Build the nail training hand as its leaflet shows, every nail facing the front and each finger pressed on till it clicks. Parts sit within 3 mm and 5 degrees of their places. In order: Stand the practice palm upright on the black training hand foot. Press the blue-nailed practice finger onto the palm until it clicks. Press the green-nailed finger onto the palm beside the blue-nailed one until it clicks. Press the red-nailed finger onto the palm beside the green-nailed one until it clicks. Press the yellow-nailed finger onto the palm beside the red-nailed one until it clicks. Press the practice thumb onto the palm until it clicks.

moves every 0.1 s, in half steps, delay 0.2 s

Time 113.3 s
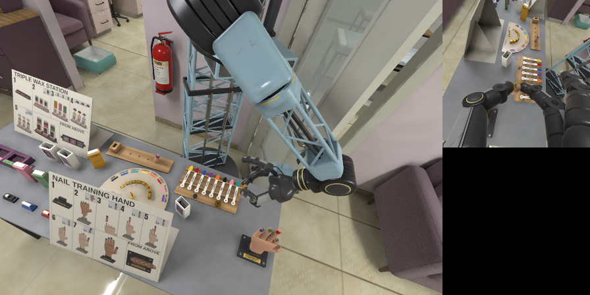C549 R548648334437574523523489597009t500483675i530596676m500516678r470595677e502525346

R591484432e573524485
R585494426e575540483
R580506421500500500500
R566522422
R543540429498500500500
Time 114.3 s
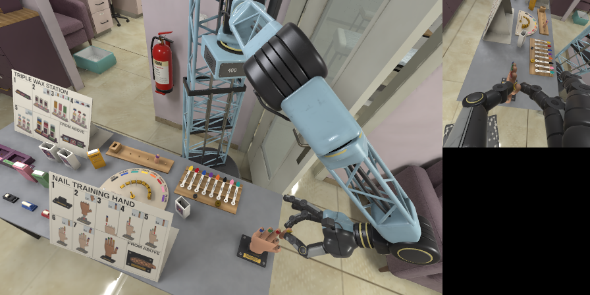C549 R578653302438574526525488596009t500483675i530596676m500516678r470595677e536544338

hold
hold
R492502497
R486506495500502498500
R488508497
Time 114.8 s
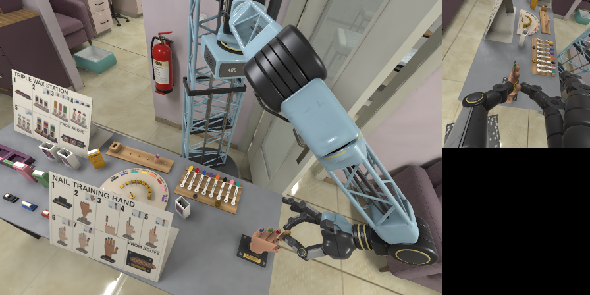C549 R578653301438574525525489596009t500483675i530596676m500516678r470595677e537544338

R494506498500502500500
R500506500
R500508500
R500512502
R498512500
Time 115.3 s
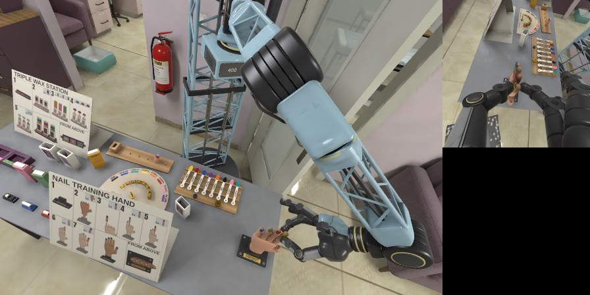C549 R577655301438575525526489596009t500483675i530596676m500516678r470595677e535545338

R500508500
hold
hold
hold
R500506500
R500514500
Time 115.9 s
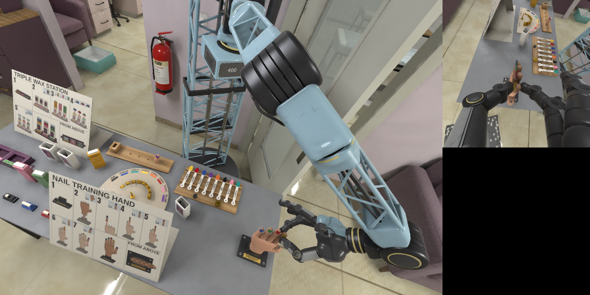C549 R576657301438575525526489596009t500483675i530596676m500516678r470595677e536547338

R498520502
R498518502
R496518502
R496520500
R496520502
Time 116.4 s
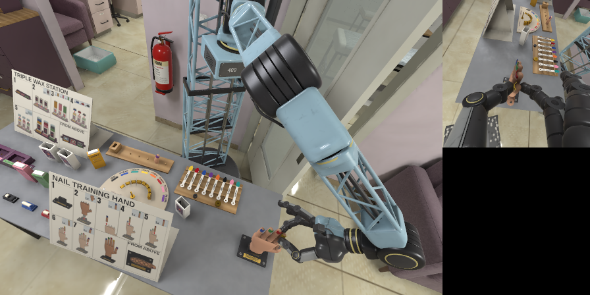C549 R576659301438575525526489596009t500484675i530596676m500516678r470595677e536548338

hold
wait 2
R498508500
R500498500
R500494500
R500490500e492500499
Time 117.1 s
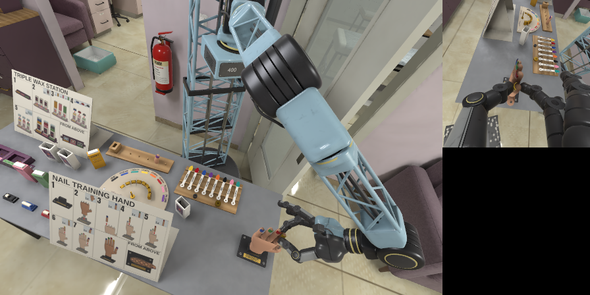C549 R576659301438575525526489596009t500484675i530596676m500516677r470595677e536548338

R500490500e494500500
hold
hold
hold
R500504500
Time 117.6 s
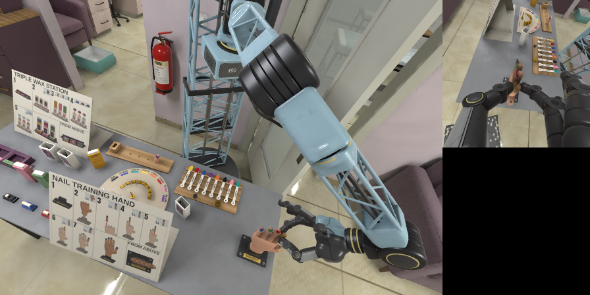C549 R576658301439575526526488596009t500483675i530596676m500516677r470595677e535548338

R500508500t500516493i500499500m500475489
R500508500t500505498m500491497
Rt500499500i500501500m500499500
Ri500501500m500500499
Rt500499500m500500499
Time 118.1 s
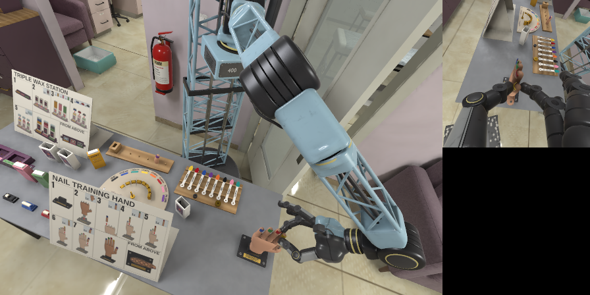C549 R576659301438575525526489596011t500483675i530595676m500517678r470595677e536548338

Rm500500499
Rt500497500m500502500
Rt500494500i500509495m500505500r500510495
Rt500493500i500516491m500506500r500517491
Rt500495500i500520487m500503500r500517490
R500496500t500498500i500516489r500514490
R500482500i500513490r500510492
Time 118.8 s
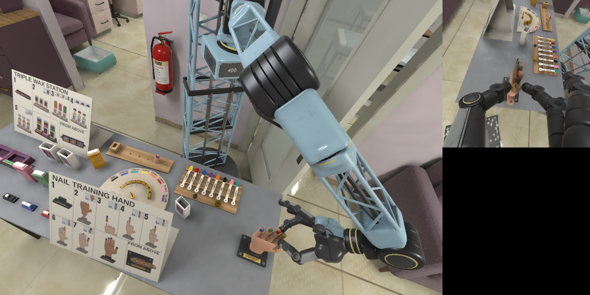C549 R576659301438575525526489596022t500477675i530604672m500522678r470604672e536549338

R498466500t500498500i500509493m500502500r500511491
R494446506
R483436515r500505496
R458438533500498500500i500501499
R432454553500496498500r500501499
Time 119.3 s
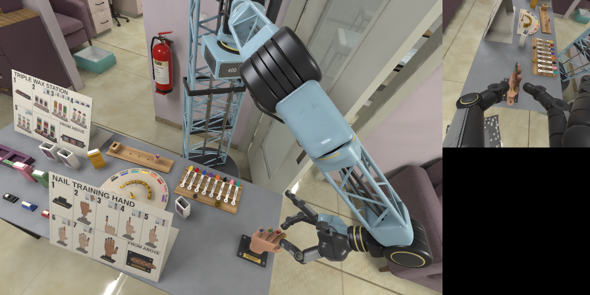C549 R576653301438575525526489596028t500474676i530624658m500525678r470622659e534544338

R413480566498496498500e407446515
R409502570498496500500e407460517
R409522570500496500500e415476516
R411530568e423482517
R409536568500498498500e424486519
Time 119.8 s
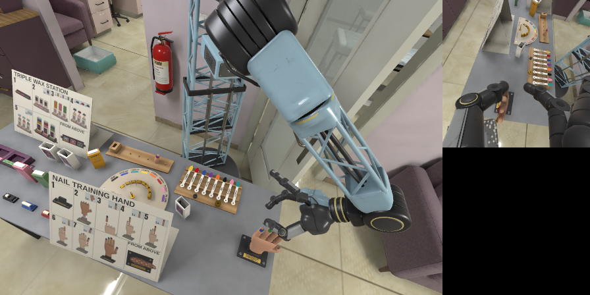C549 R559644314438576521522491597029t500473676i530625657m500525678r470624657e515529342

R411536568500498498500e428490519
R413536570500496498500e430492521
R413534570e434492521
R413534572500498500500e434494523
R413530570500496500500e432492525
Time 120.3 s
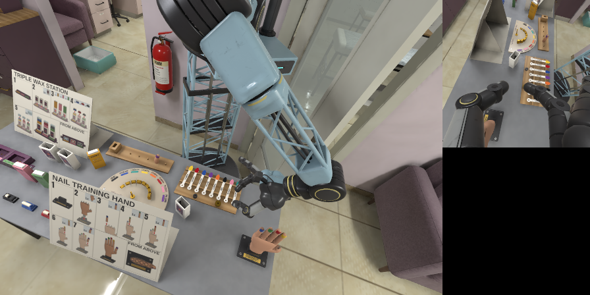C549 R537653331438576518518491598029t500473676i530625657m500525678r470625657e497525347

R413530572500496500500e438494526
R415528572498496498500e440494528
R415528574e438496530
R415526574500496498500e438498532
R414526576500496498500e439500534
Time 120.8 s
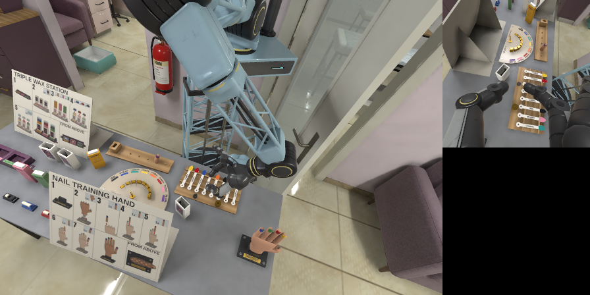C549 R517660347438577516515492599029t500473676i530625657m500525678r470625657e481523354

R414526576e441500534
R416526576498498500500e439504534
R417528574498496500500e437508536
R417534574498496498500e439516538
R417538572498496498500e441520538
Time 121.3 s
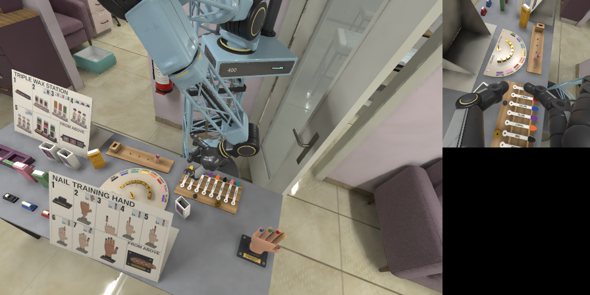C549 R493668368438578513512494599029t500473676i530625657m500525678r470625657e465523362

R419542570e439526538
R421548569500496500500e437538538
R423554565
R425558563
R434558555
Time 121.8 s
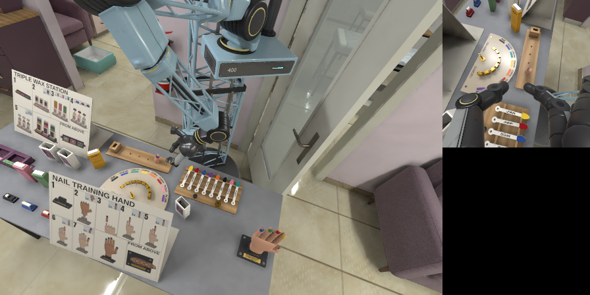C549 R472679387439578509509495599029t500473676i530625657m500525678r470625657e449529372

R445556546
R460546531
R473532520
R487514511
R498504504
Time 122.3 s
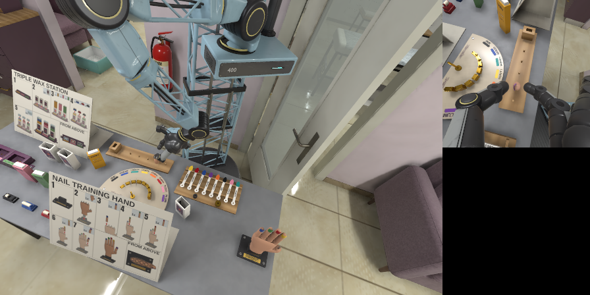C549 R456693400438578509508495600029t500473676i530625657m500525678r470625657e439541379

hold
hold
hold
R500512500e494514504
R500526498
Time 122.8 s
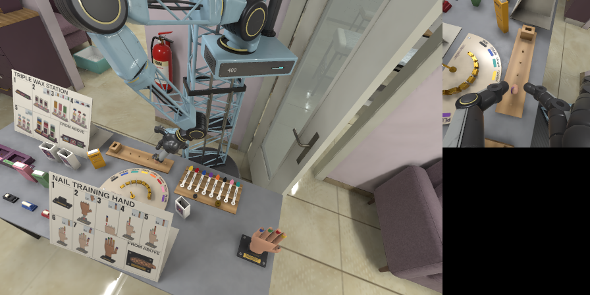C549 R455695401438578509508495600029t500473676i530625657m500525678r470625657e438543380

R500538498
R500540498
R502536500
R502528500
R500516500
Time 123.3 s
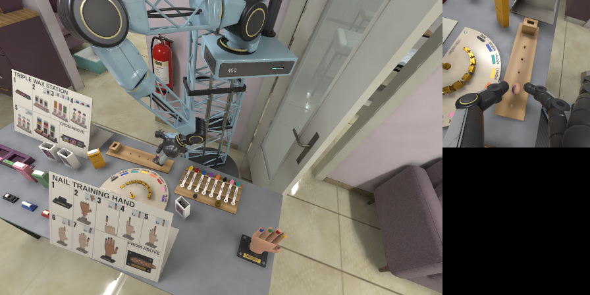C549 R455702400438578509508495600029t500473676i530625657m500525678r470625657e437550379

R500506500
hold
Rt500501500m500499500
Rt500504500m500496500
hold
Rt500504500m500496500
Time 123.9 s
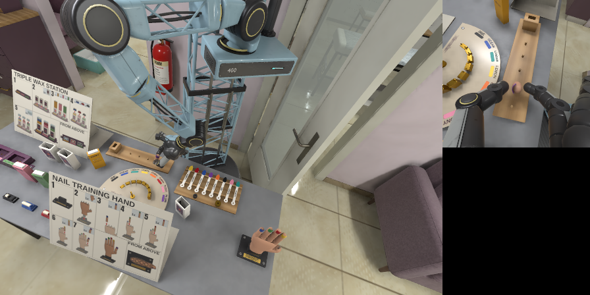C549 R455705401438578509508495600029t500473676i530625657m500525678r470625657e437554378

Rt500504500m500496500
Rt500504500m500496500
Rt500504500m500496500
Rt500499500m500499500
Rt500507497i500497503m500487495r500497503
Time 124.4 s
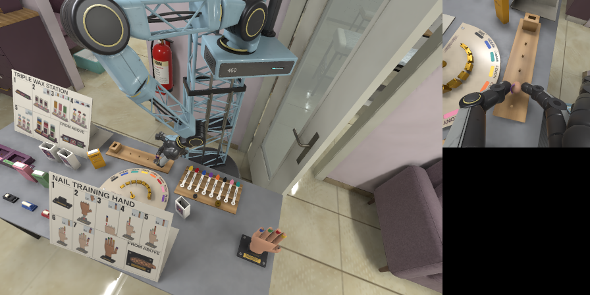C549 R455705401438578509508495600018t500479676i530625657m500520678r470625657e437554378

Rt500515494i500493506m500476489r500493506
R500498500t500521491i500493506m500469485r500493506
R500484500i500492506r500492506
R500470500t500520491i500492506m500470485r500492506
R500462500i500492506r500492506
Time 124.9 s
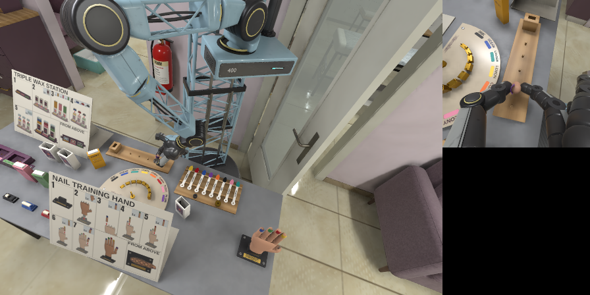C549 R455705401438578509508495600014t500480675i530619662m500517677r470618662e437554378

R500466500500502500500i500492505r500492505
R500480500i500492505r500492505
R500492500i500492505r500492505
Ri500492504r500492505
hold
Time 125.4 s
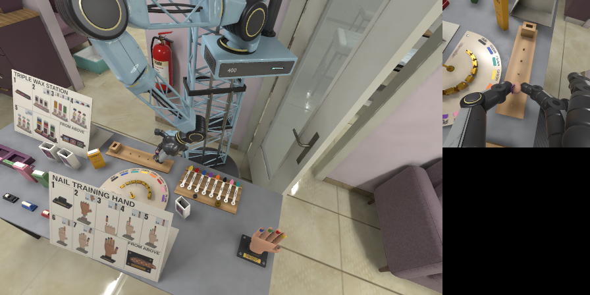C549 R455698400438578509509495599014t500481675i530607670m500518677r470607670e437546379

hold
R508486497i500495502e500492502
R519472489
R533452480
R546440471
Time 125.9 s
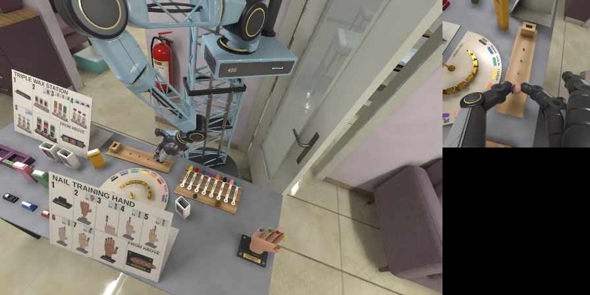C549 R456696400438578510509495599014t500481675i530597675m500518677r470599675e437545379

R563430462500502500500
R571428457e544440473
R580436452500502500500
R584446448
R590458444500502500500
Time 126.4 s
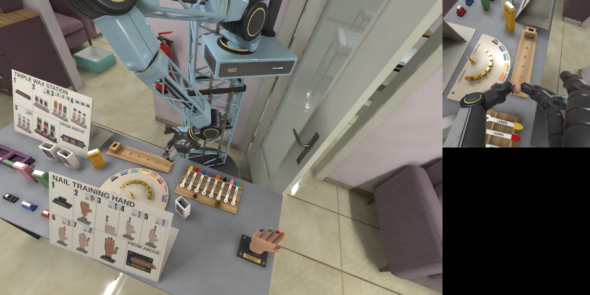C549 R470680391439579510510495599014t500481675i530595676m500518677r470599675e446532374

R594466441e563488456
R594474441500502500500e561496456
R594476441e563500456
R596478441e567500457
R596478441e567500461
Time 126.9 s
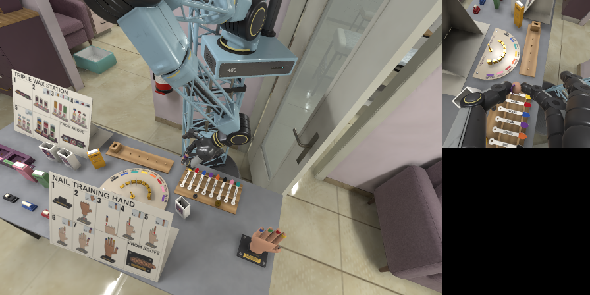C549 R493670377439579511511495599014t500481675i530595676m500518677r470599675e461526364

R596478443498502500500e567502465
R596478443e567502467
R596478443498502500500e564504468
R596478441500502500500e568504469
R596478443500502500500e570506471
